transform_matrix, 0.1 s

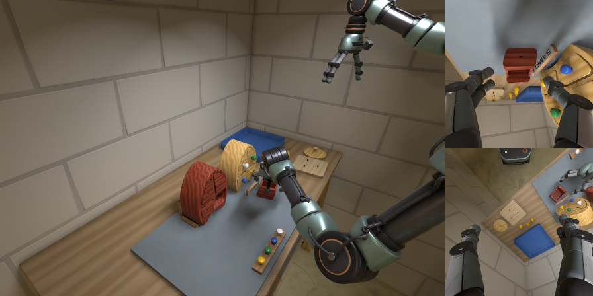R 622 20 1350, 0 0 -100, 0 100 0, 126, tips 0 -75 146, 12 74 147, -12 74 147. L 571 311 966, 50 -30 -81, 64 76 11, 83, tips 0 51 145, 12 -50 147, -12 -49 147. Base. Camera -72 736 1520, 83 -29 -47, -32 -95 1
right matrix: -1.000 0.002 -0.002 0.622 0.002 1.000 -0.001 0.020 0.002 -0.001 -1.000 1.350; gripper: 0.126; thumb: 0.000 -0.075 0.146; index: 0.012 0.074 0.147; middle: -0.012 0.074 0.147
left matrix: -0.591 0.635 0.497 0.571 0.571 0.765 -0.298 0.311 -0.570 0.108 -0.815 0.966; gripper: 0.083; thumb: 0.000 0.051 0.145; index: 0.012 -0.050 0.147; middle: -0.012 -0.049 0.147
base: 0.000 0.000 0.000

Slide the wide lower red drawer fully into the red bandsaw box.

right matrix: -1.000 0.002 -0.004 0.622 0.002 1.000 -0.001 0.019 0.004 -0.001 -1.000 1.349
left matrix: -0.592 0.634 0.498 0.574 0.570 0.766 -0.298 0.310 -0.570 0.108 -0.815 0.955; index: 0.012 -0.049 0.147; middle: -0.012 -0.050 0.147
